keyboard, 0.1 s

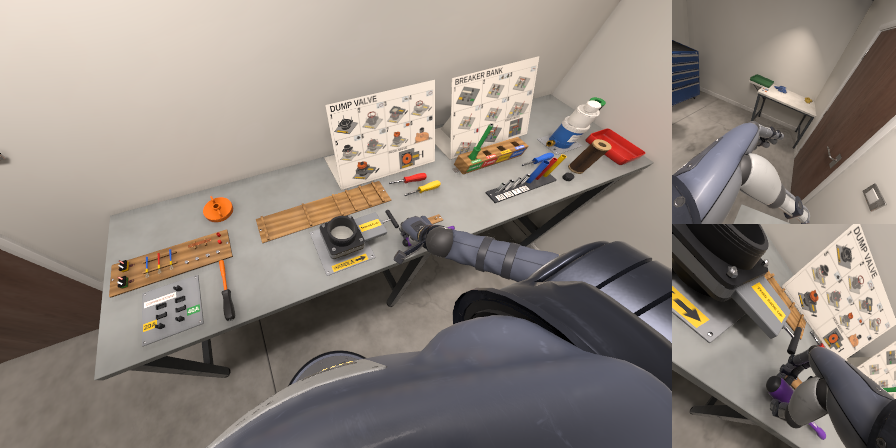R 241 719 398, 22 97 10, -37 -1 93, 26, tips 15 26 124, 23 66 125, 6 67 125, -10 41 59, -22 41 54. L -506 152 99, -65 54 53, 63 0 78, 96, tips 15 12 123, 21 -106 124, 4 -106 125, -13 -107 122, -28 -104 102. Base. Head -22 57. Camera 1615, 0 84 54, 100 0 0

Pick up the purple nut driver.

R> d2 r11 w1 i1 l2 x15
